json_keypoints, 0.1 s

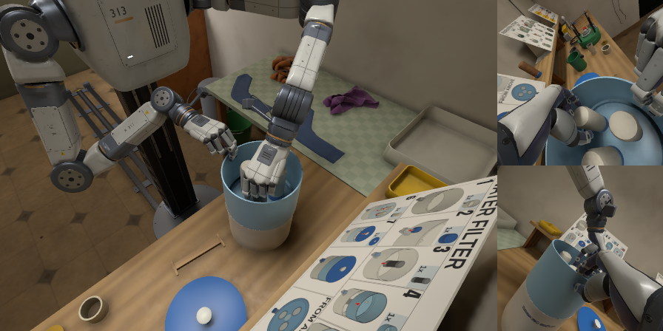R 407 20 267, 56 10 -82, 81 15 57, 0, tips 15 39 123, 23 54 125, 7 53 125, -10 43 56, -22 42 51. L 536 1 257, 0 1 -100, -21 98 1, 36, tips 15 -11 125, 15 -82 126, 6 -43 74, -10 -40 66, -22 -39 59. Base. Camera 803 -268 781, -49 44 -75, 68 73 -2
{"right": {"points": [340.2, 7.7, 365.5, 399.4, 18.3, 261.2, 415.6, 21.2, 272.6], "thumb": [15.3, 38.8, 123.4], "index": [23.4, 53.8, 124.8], "middle": [6.7, 53.4, 125.1], "ring": [-10.1, 43.0, 55.9], "little": [-21.8, 42.1, 50.8]}, "left": {"points": [536.6, -0.7, 377.0, 530.4, 28.1, 257.3, 542.1, -27.1, 256.7], "thumb": [14.8, -11.2, 124.5], "index": [15.1, -82.2, 125.6], "middle": [6.5, -43.2, 73.9], "ring": [-10.2, -39.9, 65.7], "little": [-21.6, -38.7, 59.4]}, "base": [0.0, 0.0, 0.000]}

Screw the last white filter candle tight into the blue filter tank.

{"right": {"points": [339.8, 7.7, 365.7, 399.5, 18.4, 261.6, 415.6, 21.3, 273.1], "thumb": [17.3, 55.6, 116.7], "index": [21.8, 46.5, 121.8], "middle": [5.5, 43.6, 119.9], "ring": [-10.2, 43.3, 55.7], "little": [-21.3, 41.7, 51.1]}, "left": {"points": [535.7, 0.2, 377.3, 523.4, 26.0, 257.4, 547.8, -25.3, 257.2], "thumb": [14.8, -11.3, 124.5], "index": [15.1, -82.8, 125.6], "middle": [6.5, -43.2, 74.0], "ring": [-10.3, -40.0, 66.0], "little": [-21.1, -38.8, 58.9]}, "base": [0.1, 0.0, 0.000]}
